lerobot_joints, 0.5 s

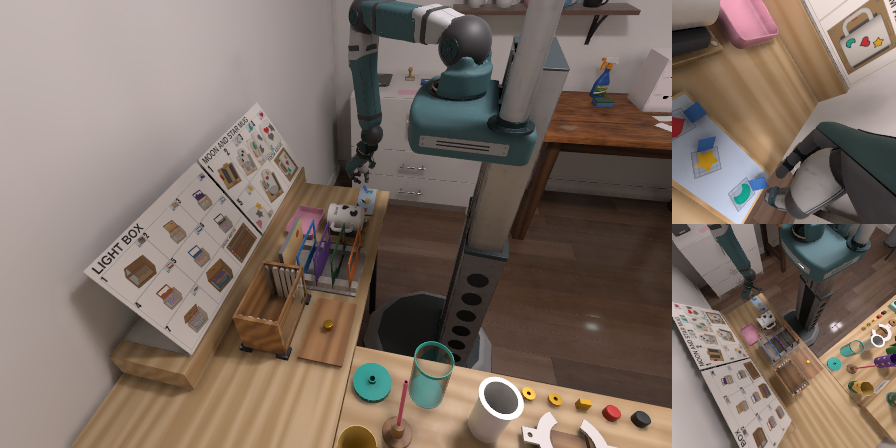R joints 34 81 111 -36 -42, 361 -213 54, -29 -29 -91, 95 1 -31, 7, tips 15 31 124, 15 62 125, 6 44 74. Torso joints 936. Base. Camera 39 922 849, 28 -71 -65, -94 -33 -5
{"j1.pos": 33.5, "j2.pos": 80.5, "j3.pos": 111.2, "j4.pos": -35.9, "j5.pos": -42.0, "grip.pos": 7, "thumb_x.pos": 15.1, "thumb_y.pos": 31.3, "thumb_z.pos": 124.1, "index_x.pos": 15.3, "index_y.pos": 62.0, "index_z.pos": 125.2, "middle_x.pos": 6.2, "middle_y.pos": 43.8, "middle_z.pos": 74.4, "t1.pos": 935.8, "forward.pos": 0.0, "left.pos": 0.0, "turn_left.pos": 0.0}

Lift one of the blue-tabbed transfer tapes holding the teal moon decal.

{"j1.pos": 34.0, "j2.pos": 84.9, "j3.pos": 108.2, "j4.pos": -37.7, "j5.pos": -41.6, "grip.pos": 7, "thumb_x.pos": 15.2, "thumb_y.pos": 30.7, "thumb_z.pos": 124.3, "index_x.pos": 15.0, "index_y.pos": 62.8, "index_z.pos": 125.3, "middle_x.pos": 6.1, "middle_y.pos": 43.7, "middle_z.pos": 74.5, "t1.pos": 935.9, "forward.pos": 0.0, "left.pos": 0.0, "turn_left.pos": 0.0}
